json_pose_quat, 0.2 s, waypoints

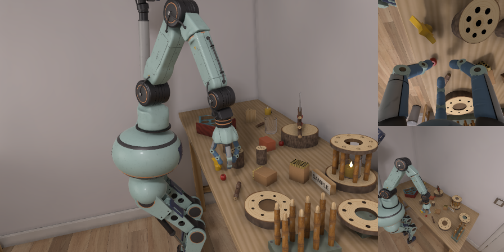R 234 -310 69, 1 0 -100, 86 -51 1, 40, tips 0 -28 147, 24 14 147, -24 14 146. Base. Camera 93 -1232 584, 1 94 -35, 99 -6 -12
{"arm": {"position": [0.234, -0.310, 0.069], "rotation": [0.004, 0.867, 0.497, 0.004], "gripper": 0.040, "thumb": [0.000, -0.028, 0.147], "index": [0.024, 0.014, 0.147], "middle": [-0.024, 0.014, 0.146]}, "base": [0.000, 0.000, 0.000]}

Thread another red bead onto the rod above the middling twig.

{"arm": {"position": [0.211, -0.314, 0.058], "rotation": [0.005, 0.869, 0.494, 0.001], "thumb": [0.000, -0.028, 0.146], "index": [0.024, 0.014, 0.146]}}
